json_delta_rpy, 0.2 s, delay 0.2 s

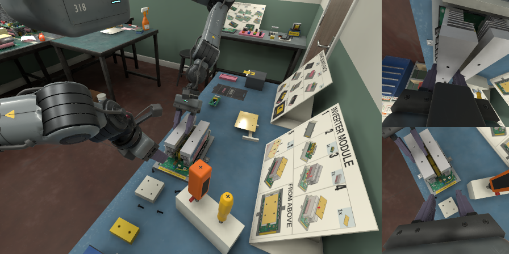R 354 -176 169, 18 49 -85, 94 -34 0, 50. L 340 16 106, 0 -53 -85, 100 -1 0, 40. Base. Camera 579 -473 584, -29 70 -65, 91 41 4

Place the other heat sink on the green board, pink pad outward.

{"left": {"position": {"x": -0.2, "y": 0.2, "z": -5.2}, "grip": 0.00}}
